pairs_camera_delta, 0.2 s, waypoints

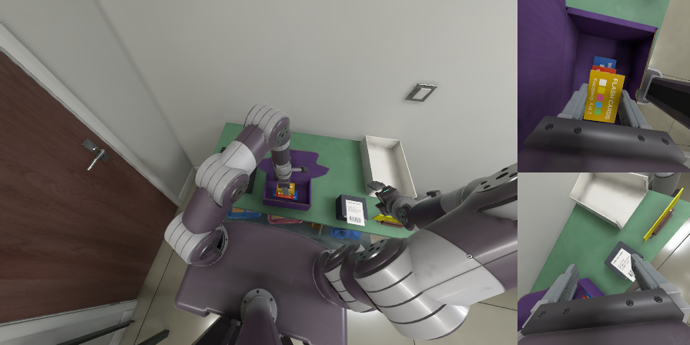R 444 86 625, 26 -9 96, 57 82 -8, 94. L 137 72 852, 22 54 81, -16 84 -52, 55. Base. Camera 1707, 0 -52 -85

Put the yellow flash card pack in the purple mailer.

R: position x=+0 y=+0 z=+0 rotation rx=+0.1 ry=+0.0 rz=-0.1 | L: position x=+6 y=+15 z=+32 rotation rx=+0.1 ry=+0.3 rz=-0.4 grip=-3 | base forward=+0 left=+0 turn_left=+0.0
